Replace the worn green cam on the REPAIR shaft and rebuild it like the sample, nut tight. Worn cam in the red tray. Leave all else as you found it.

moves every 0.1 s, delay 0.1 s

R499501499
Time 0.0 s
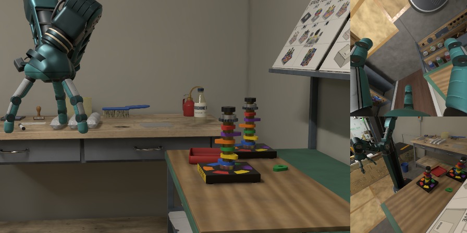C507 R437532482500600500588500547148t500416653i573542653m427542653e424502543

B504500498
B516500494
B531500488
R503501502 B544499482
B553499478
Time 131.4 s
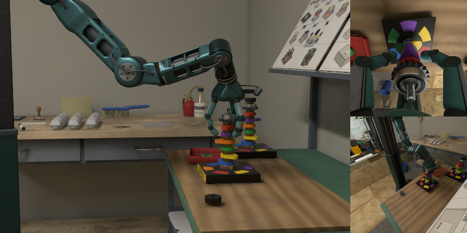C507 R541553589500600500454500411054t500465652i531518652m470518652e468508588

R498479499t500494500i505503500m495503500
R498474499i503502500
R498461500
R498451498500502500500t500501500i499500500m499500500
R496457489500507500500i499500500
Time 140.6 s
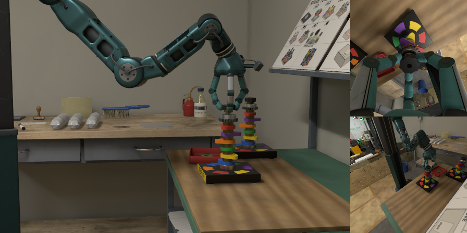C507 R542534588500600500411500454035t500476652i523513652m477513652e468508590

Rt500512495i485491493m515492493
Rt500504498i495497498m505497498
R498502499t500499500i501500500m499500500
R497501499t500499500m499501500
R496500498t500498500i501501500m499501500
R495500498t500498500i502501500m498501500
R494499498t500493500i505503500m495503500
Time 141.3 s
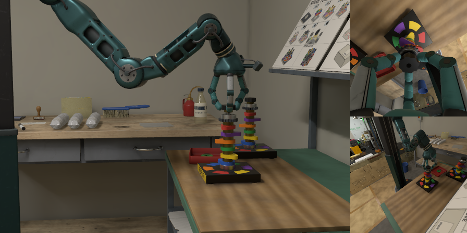C507 R541533588500600500411500454040t500472653i525514652m475514652e467509590

R494499497t500487499i510506500m490506500
R494500495t500481499i513508501m487508501
R491500483t500486499i510506500m491505500
R485500471t500495500i505503500m495503500
R475500474t500501501
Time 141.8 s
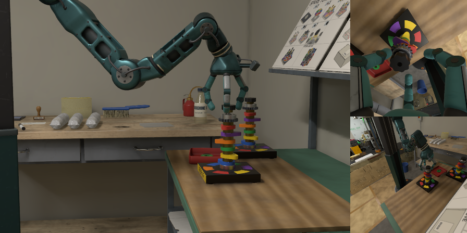C507 R538533583500600500411500454073t500452652i538522652m463522652e466510588

R467501487t500505500
R468502508t500510500
R474501528t500512499
R492501538
R513501534t500497501
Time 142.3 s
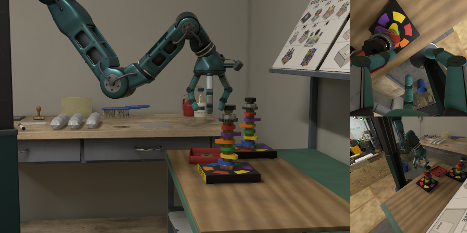C507 R526533581501600501410501456067t500463651i539522652m462522652e458516587

R528502515t500493502
R532503491t500490502
R521503471t500490501
R502502461t500496500
R481500471
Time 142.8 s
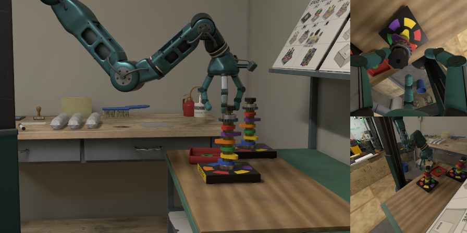C507 R537534583500600500411500453076t500450653i539522652m462522652e464511588

R468498489t500505500
R469499512t500506500
R479500530t500506500
R499501535t500501500
R517502529t500496500
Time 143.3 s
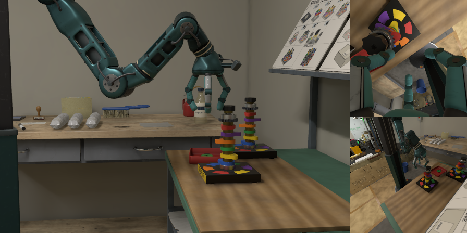C507 R525533582501600500411501455069t500461652i539522652m462522652e458516587

R529502511t500492501
R532502490t500489502
R520501472t500490501
R502502463t500497500
R483501471t500502500
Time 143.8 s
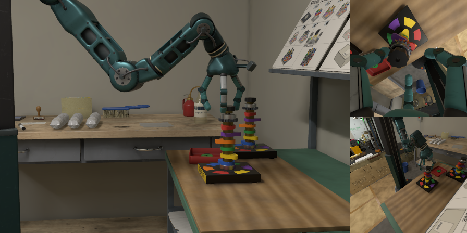C507 R536534583500600500412500453077t500448653i539522652m462522652e464511588

R469499488t500506500
R469499510t500509500
R478500530t500509499
R497500538t500503500
R516501531
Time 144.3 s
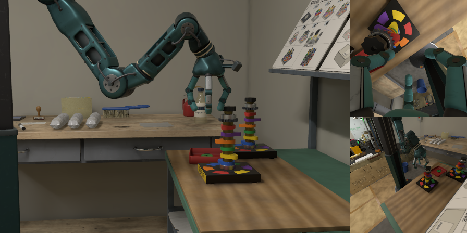C507 R525533582501600500410501456069t500461651i539522652m462522652e458516587

R529502512t500493501
R532502490t500489502
R520502471t500489501
R502502462t500496500
R482500471t500502500
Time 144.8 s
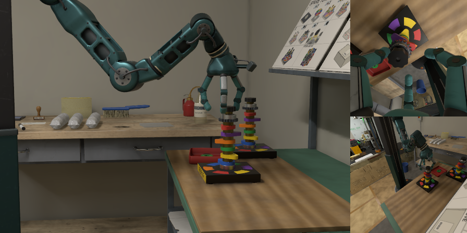C507 R536534583500600500412500453077t500448653i539522652m462522652e464511588

R469499488t500506500
R469500511t500509500
R478500530t500509499
R497500537t500502500
R516501530
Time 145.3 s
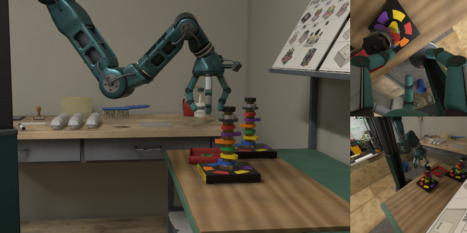C507 R525534582501600500410501455069t500461652i539522652m462522652e457516587

R529502511t500494501
R533502492t500490501
R526501487t500490501
R514501491t500496500
R504500498t500500501
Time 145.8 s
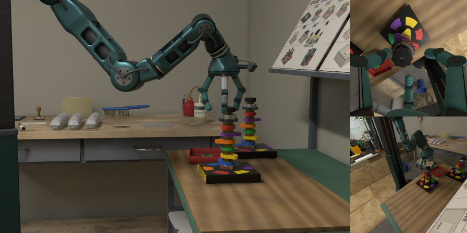C507 R538534586500600500411500454074t500453652i539522652m462522652e465511589

Rt500502500
R497499505
hold
Rt500501500
R501502499
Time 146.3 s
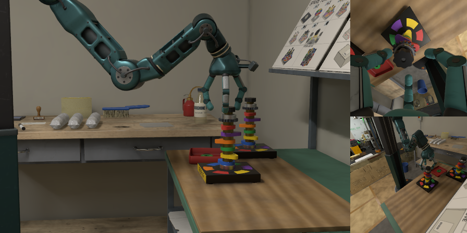C507 R538534587500600500411500454073t500455652i539522652m462522652e465510590

R502502501500497500500
R503501503500484500500
R504501505500471500500t500503500i498499500m502499500
R504501503500465500500t500508500i493496500m504498500
R503501501500465500500t500505500i495497500
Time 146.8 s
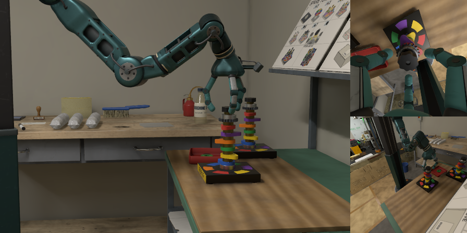C507 R541535588500600500428500430070t500457653i538522652m462522652e468508589

R501501500501471500500t500505500i496498500m504498500
R499500500501479500500t500504500i496498500m504498500
R498499500500489499500t500504500m504498500
Ri498499500m502499500
Rt500507498i492495498m509495498
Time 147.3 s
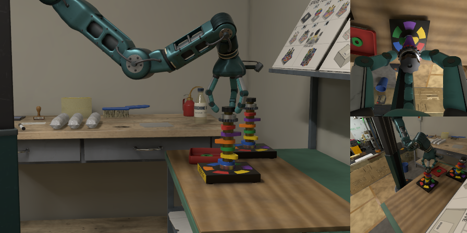C507 R542535589501600500462500408055t500465653i531518652m468518652e473502586

R498501499t500502500i498499500m502499500
Rt500499500i500500501
Ri503502501
hold
hold
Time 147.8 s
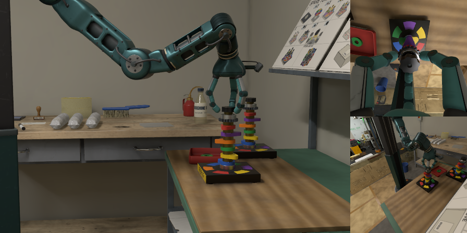C507 R542535588500600500461500408052t500466652i530517653m471517652e473502586

hold
R498501499t500502500i498499500m502499500
R498501498t500504499i494497498m505497498
Rt500515495i480488492m519489492
Rt500503500i497498500m503499500
Rt500501502i504502502m496502502
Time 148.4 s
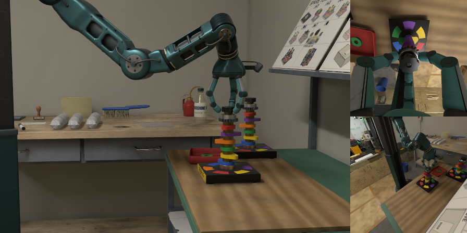C507 R541535588500600500461500408039t500471651i524514651m476514650e473502586

Rt500507498i488493496m512493496
Rt500523489i470483482m529483483
R499500500500501500500t500533481i459477470m540477471
R499500500500508500500t500531482
R499499500500516500500t500530483i462478471m537478472
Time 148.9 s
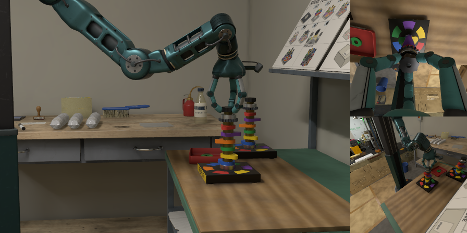C507 R541535588500600500461500408034t500475651i522513651m478513651e473502586

R499499500501519500500
R499499500501520500500
R499499500500520499500
R498499500500520499500
R498499500500520500500
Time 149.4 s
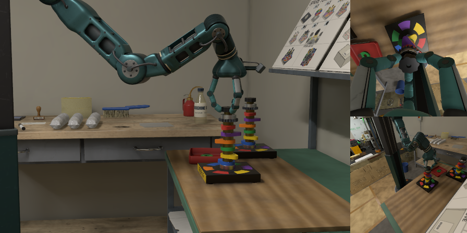C507 R541535588500600500432500427034t500475650i522513651m478513650e470506588

R499499500500520500500
R499499500500519500500
R498499500500520499500
R498499500500521499500
R499499500500520500500
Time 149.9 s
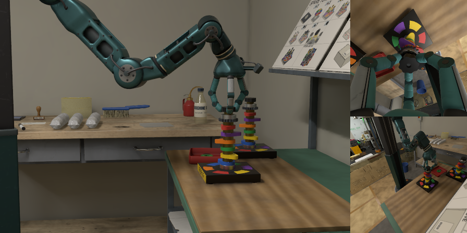C507 R541535588500600500410500456034t500475650i522513651m478513650e467509591

R499499500500520500500
R498499500500520500500
R498499500500513500500
R498500500500500500500
hold
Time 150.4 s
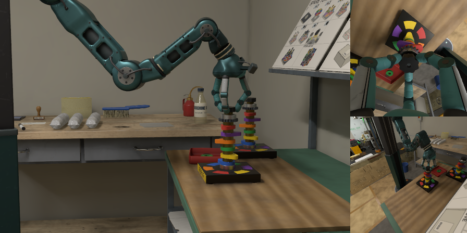C507 R542535588500600500401500484034t500475650i522513651m478513650e466511593

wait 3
Rt500528485i463478473m536479474
Rt500514494i480488490m519489490
Rt500499500i499500500m501500500
Ri501500500m499500500
Rt500499500i501501500m499501500
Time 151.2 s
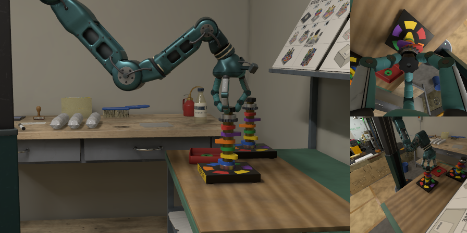C507 R541535588500600500402500480036t500474651i523513651m477513651e466511593

Rt500499500i501500500m499501500
Rt500498500i501501500m498501500
Rt500490501i508505500m492505501
Rt500490501i510506500
Ri507504501
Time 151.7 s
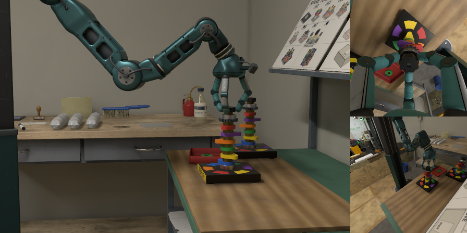C507 R541535588500600500402500482045t500469651i527516652m473515651e466511593

Rm497502501
hold
hold
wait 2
R499494500
R499483499t500499501m499500500
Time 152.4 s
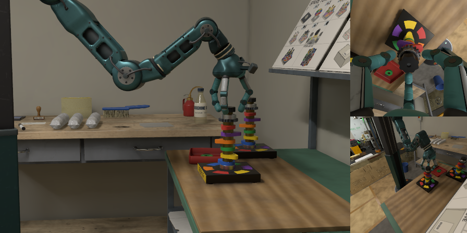C507 R541535588500600500402500482060t500462652i534520653m467519653e466511593

R494470494500503500500t500493501i505503500m494503500
R488460485500508500500t500496500i502501500m497502500
R478461473500510500500t500496500i504502500m496503500
R468471460500508500500t500494500i506503500m494503500
R468483459
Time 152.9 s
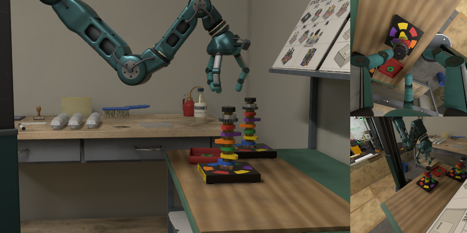C507 R535517580501600500400501493070t500456653i537521653m463521653e470506589

R475492467500501501500
R485498481
R494501493
R498501500
hold
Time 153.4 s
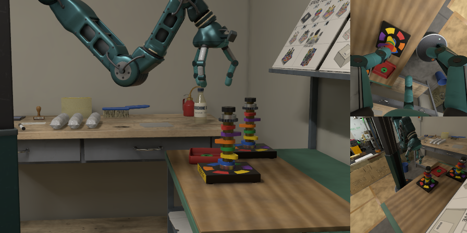C507 R526514568500600500400500495080t500451653i542524653m458524653e467507581

hold
hold
hold
hold
hold
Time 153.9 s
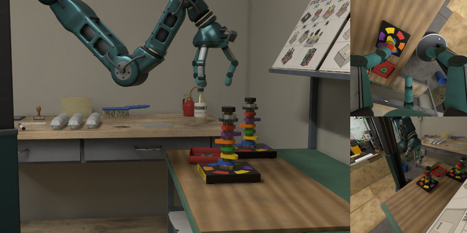C507 R526514568500600500400500495080t500451653i542524653m458524653e467507581

hold
hold
hold
hold
hold
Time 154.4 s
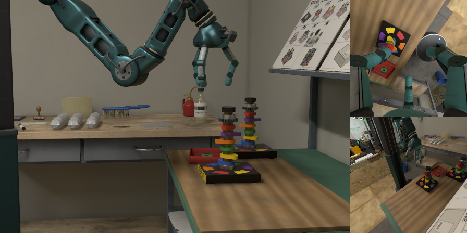C507 R526514568500600500400500495080t500451653i542524653m458524653e467507581

hold
hold
hold
hold
hold
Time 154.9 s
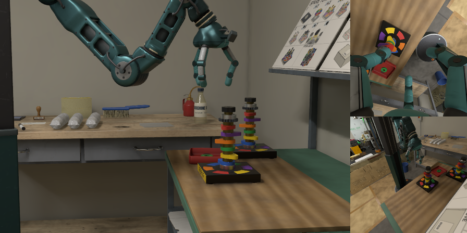C507 R526514568500600500400500495080t500451653i542524653m458524653e467507581

done
